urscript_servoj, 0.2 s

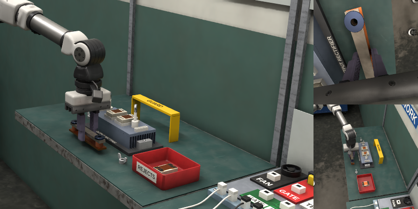R joints -52 100 102 119 87 75 19, 662 -44 807, 0 0 -100, -100 -8 0, 23. Torso joints 591. Camera 132 -1244 1310, 50 81 -30, 86 -51 5
servoj([-0.8992, 1.7451, 1.7888, 2.0753, 1.5176, 1.3026, 0.3381])
rq_move(201)
set_torso([0.591])

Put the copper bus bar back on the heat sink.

servoj([-0.8929, 1.7866, 1.7186, 2.0157, 1.4336, 1.3526, 0.3960])
rq_move(255)
